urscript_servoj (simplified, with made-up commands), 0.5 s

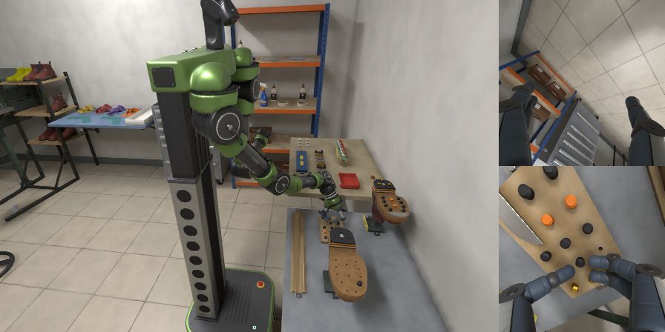R joints -47 32 42 -42 -68 -90, 518 151 789, 0 0 -100, -88 47 0, 17, tips 0 -18 129, 12 16 131, -12 17 131. L joints 79 -14 117 -28 -108 -33, 83 564 884, -2 48 -88, -70 -63 -33, 126, tips 0 75 145, 12 -74 147, -12 -74 147. Torso joints 698. Base. Camera 306 -954 1703, -16 86 -48, 99 16 -3
right: servoj([-0.8232, 0.5614, 0.7304, -0.7327, -1.1914, -1.5791])
right: rq_move(221)
right: set_thumb([0.000, -0.018, 0.129])
right: set_index([0.012, 0.016, 0.131])
right: set_middle([-0.012, 0.017, 0.131])
left: servoj([1.3795, -0.2523, 2.0403, -0.4871, -1.8910, -0.5838])
left: rq_move(0)
left: set_thumb([0.000, 0.075, 0.145])
left: set_index([0.012, -0.074, 0.147])
left: set_middle([-0.012, -0.074, 0.147])
set_torso([0.698])
set_base([0.000, 0.000, 0.0000])

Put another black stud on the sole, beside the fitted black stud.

right: servoj([-0.8199, 0.5636, 0.7256, -0.7331, -1.1903, -1.5812])
right: set_thumb([0.000, -0.017, 0.129])
set_base([0.000, 0.000, 0.0001])
